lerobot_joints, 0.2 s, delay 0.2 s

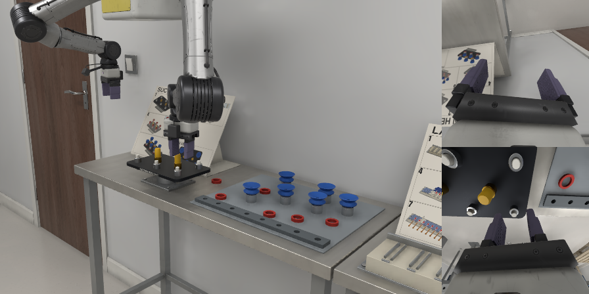R joints -15 31 -69 122 -3 -88 41, 66 -91 124, 0 0 -100, 51 -86 0, 41. L joints -66 18 39 130 44 -76 -16, 24 475 231, 0 0 -100, 0 100 0, 94. Torso joints 675. Base. Camera -478 -1253 489, 49 83 -26, 86 -50 1
{"right_j1.pos": -14.6, "right_j2.pos": 30.6, "right_j3.pos": -68.6, "right_j4.pos": 121.7, "right_j5.pos": -3.2, "right_j6.pos": -88.1, "right_j7.pos": 41.2, "right_grip.pos": 44, "left_j1.pos": -65.9, "left_j2.pos": 18.2, "left_j3.pos": 39.1, "left_j4.pos": 129.7, "left_j5.pos": 43.9, "left_j6.pos": -76.4, "left_j7.pos": -15.6, "left_grip.pos": 100, "t1.pos": 674.9, "forward.pos": 0.0, "left.pos": 0.0, "turn_left.pos": 0.0}

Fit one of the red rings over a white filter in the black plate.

{"right_j1.pos": 4.5, "right_j2.pos": 31.3, "right_j3.pos": -81.5, "right_j4.pos": 120.1, "right_j5.pos": 8.9, "right_j6.pos": -90.0, "right_j7.pos": 3.1, "right_grip.pos": 46, "left_j1.pos": -65.9, "left_j2.pos": 18.2, "left_j3.pos": 39.1, "left_j4.pos": 129.7, "left_j5.pos": 43.9, "left_j6.pos": -76.4, "left_j7.pos": -15.6, "left_grip.pos": 100, "t1.pos": 675.0, "forward.pos": 0.0, "left.pos": 0.0, "turn_left.pos": 0.0}
